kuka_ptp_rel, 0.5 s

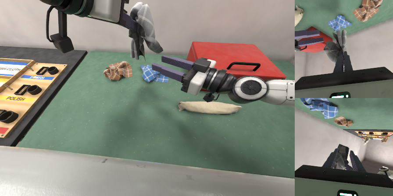R joints 101 56 -118 130 142 19 -55, 473 -7 1033, 54 83 -13, -84 54 0, 51. L joints 124 50 -96 129 68 -64 68, 508 94 1138, 79 -32 -53, 38 93 0, 4. Torso joints 308. Base. Head 6 54. Camera 142 7 1267, 58 6 -81, 10 -99 0

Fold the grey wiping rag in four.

R: PTP_REL {A1 3.12, A2 -4.05, A3 -2.92, A4 0.26, A5 5.53, A6 5.66, A7 -2.81}
L: PTP_REL {A1 0.11, A2 -3.74, A3 -0.47, A4 -0.80, A5 -2.43, A6 -4.94, A7 6.53}
L: GRIP(0.0)
